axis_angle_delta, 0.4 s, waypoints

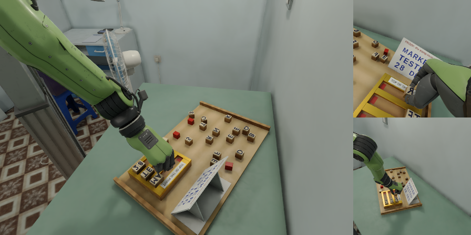R 167 -590 905, 7 9 -99, 30 -95 -6, 8, tips 15 29 124, 15 61 125, 7 45 63, -10 43 56. Base. Camera 46 -919 1361, 37 67 -64, 84 -54 -8

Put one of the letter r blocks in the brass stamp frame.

position: -0.1 0.0 -0.2; rotation: -0.36 0.82 -0.45 0.1; gripper: 0.0; thumb: 0.2 1.6 -0.5; index: 0.3 -1.7 -0.6; middle: 0.0 -0.1 0.1; ring: 0.0 0.0 0.0
